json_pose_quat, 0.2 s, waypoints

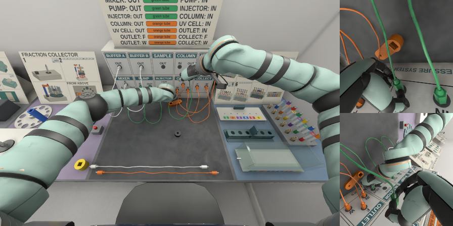R 548 -82 1100, 71 -15 -69, 0 98 -21, 3, tips 15 27 90, 16 48 92, 6 38 53. L 674 1 922, 94 23 -25, 2 70 72, 11, tips 15 -23 90, 14 -56 92, 5 -36 62. Base. Head 0 46. Camera 124 -1 1392, 62 0 -78, 0 -100 0
{"right": {"position": [0.548, -0.082, 1.100], "rotation": [0.381, -0.039, 0.918, -0.099], "gripper": 0.003, "thumb": [0.015, 0.027, 0.090], "index": [0.016, 0.048, 0.092], "middle": [0.006, 0.038, 0.053]}, "left": {"position": [0.674, 0.001, 0.922], "rotation": [0.526, 0.231, 0.757, 0.313], "gripper": 0.011, "thumb": [0.015, -0.023, 0.090], "index": [0.014, -0.056, 0.092], "middle": [0.005, -0.036, 0.062]}, "base": [0.000, 0.000, 0.000], "head": [0.001, 0.802]}

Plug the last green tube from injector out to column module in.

{"right": {"gripper": 0.000, "thumb": [0.016, 0.043, 0.081], "index": [0.018, 0.034, 0.083]}, "left": {"position": [0.667, 0.001, 0.921], "rotation": [0.542, 0.195, 0.773, 0.264], "thumb": [0.015, -0.022, 0.090], "index": [0.014, -0.057, 0.092], "middle": [0.005, -0.037, 0.062]}}
